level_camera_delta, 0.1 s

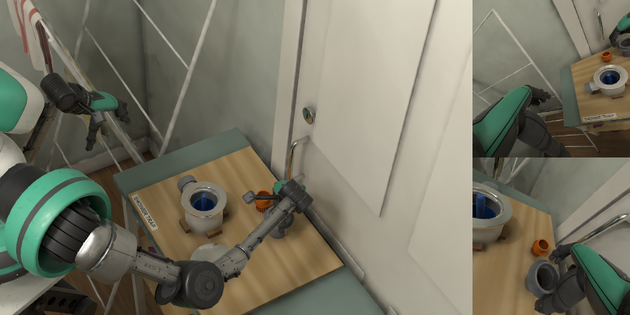R 151 1532 1217, 0 100 0, -2 0 100, 78, tips 15 0 124, 24 93 125, 6 93 125, -10 40 66, -22 39 59. L -266 1330 1291, 0 100 0, -64 0 -77, 96, tips 15 12 123, 21 -106 124, 4 -106 125, -13 -107 122, -28 -104 102. Base. Camera 1621, 2 74 68, 100 -3 0

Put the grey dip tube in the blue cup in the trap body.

R500500500500500500493t500506500i500494500m500494500r500500500l500500499 L500500500
